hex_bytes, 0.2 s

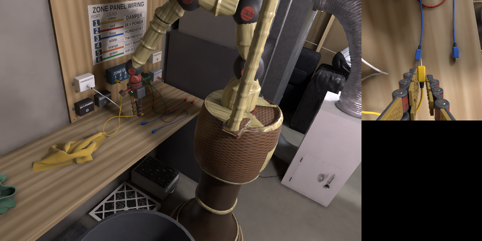R -144 772 1129, 9 99 9, 71 0 -70, 13. Base. Camera 1738, 7 58 82, 99 -12 0

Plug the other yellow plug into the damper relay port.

7E37BC775848811635FFD800800800
